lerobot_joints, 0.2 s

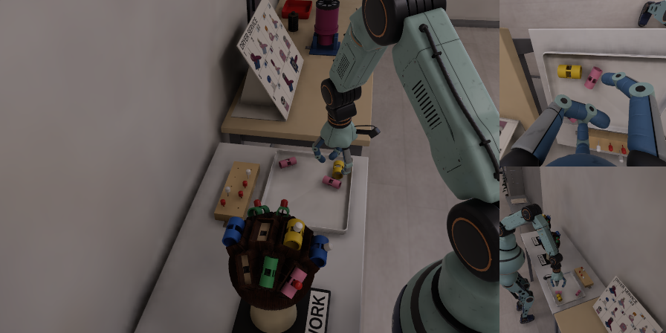R joints 59 45 101 -4 24 -116, 243 -482 53, -3 -16 -99, 49 86 -15, 58, tips 0 29 102, 36 20 147, -35 21 147. Torso joints 307. Base. Camera 223 491 867, 21 -73 -65, -97 -23 -5
{"j1.pos": 58.8, "j2.pos": 45.3, "j3.pos": 100.7, "j4.pos": -3.9, "j5.pos": 24.3, "j6.pos": -115.5, "grip.pos": 41, "thumb_x.pos": 0.0, "thumb_y.pos": 28.8, "thumb_z.pos": 102.4, "index_x.pos": 35.5, "index_y.pos": 20.4, "index_z.pos": 147.0, "middle_x.pos": -35.4, "middle_y.pos": 20.8, "middle_z.pos": 146.5, "t1.pos": 307.4, "forward.pos": 0.0, "left.pos": 0.0, "turn_left.pos": 0.0}

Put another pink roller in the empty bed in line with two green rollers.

{"j1.pos": 58.4, "j2.pos": 45.0, "j3.pos": 100.6, "j4.pos": -3.6, "j5.pos": 25.2, "j6.pos": -123.6, "grip.pos": 41, "thumb_x.pos": 0.0, "thumb_y.pos": 28.7, "thumb_z.pos": 102.9, "index_x.pos": 35.2, "index_y.pos": 19.9, "index_z.pos": 146.9, "middle_x.pos": -34.9, "middle_y.pos": 20.5, "middle_z.pos": 146.5, "t1.pos": 307.4, "forward.pos": 0.0, "left.pos": -0.1, "turn_left.pos": 0.0}
